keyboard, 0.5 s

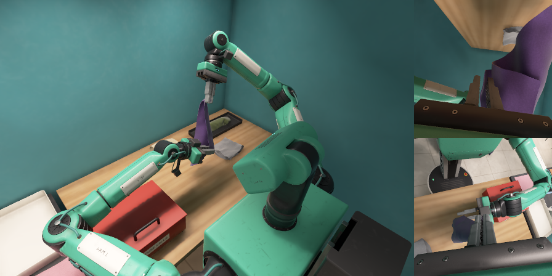R 22 422 781, -10 78 -62, -76 -46 -46, 3. L 35 641 757, 76 39 52, -56 -1 83, 12. Base. Camera 841, 2 61 79, 100 -3 0

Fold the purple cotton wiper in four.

L> d2 f11 s1
